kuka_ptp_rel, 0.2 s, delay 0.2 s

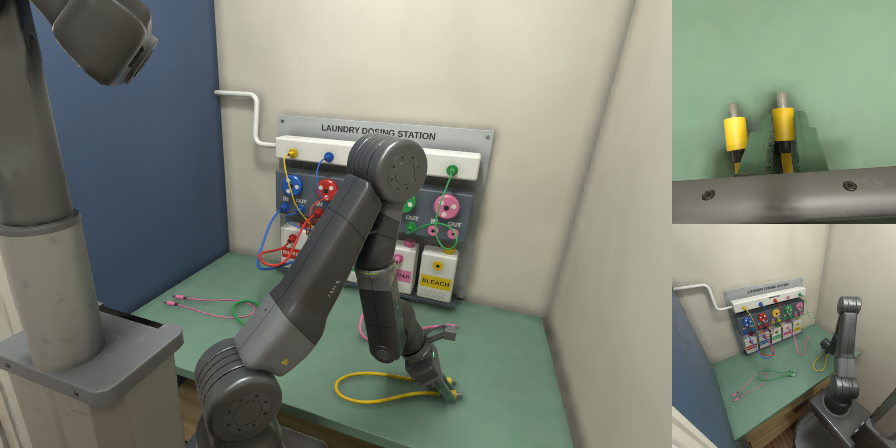R joints 41 44 122 -129 27 162, 384 -335 16, 14 -60 -79, -97 -23 0, 16. Torso joints 416. Base. Camera -345 -300 663, 89 31 -35, 34 -94 4

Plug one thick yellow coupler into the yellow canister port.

PTP_REL {A1 -1.99, A2 -5.45, A3 0.62, A4 10.40, A5 -2.00, A6 -10.06}
GRIP(0.0)
